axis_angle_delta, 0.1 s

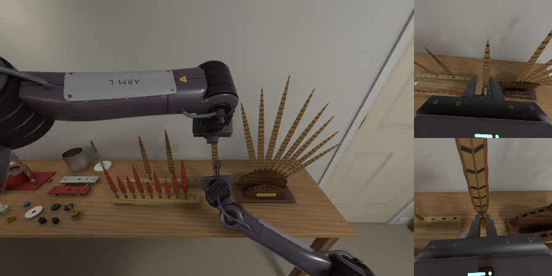R 653 -45 128, 86 -5 -50, 0 -100 9, 11. L 610 -16 374, 71 0 -70, 0 -100 0, 28. Base. Head 0 31. Camera 147 0 650, 85 0 -53, 0 -100 0

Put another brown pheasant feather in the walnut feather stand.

right position: 0.2 -4.6 1.4; rotation: -1.00 0.01 0.00 6.1; gripper: 0.7
left position: 0.5 3.0 -1.1; rotation: 0.28 0.61 0.74 0.2; gripper: 2.9
base: 0.0 0.0 0.0
